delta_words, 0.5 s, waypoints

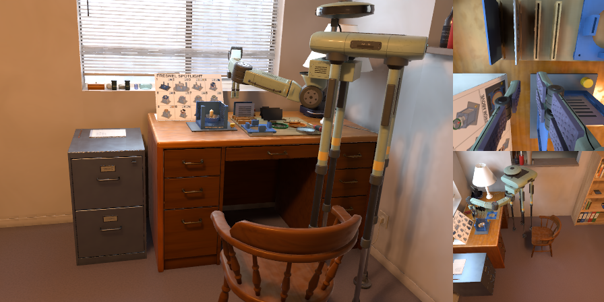R 64 405 2371, 0 100 0, 26 0 -97, 23. Base. Camera 576, 1 31 95, 100 -5 0

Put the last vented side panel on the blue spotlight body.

R right 79 down 25 away 44 tipaway 0
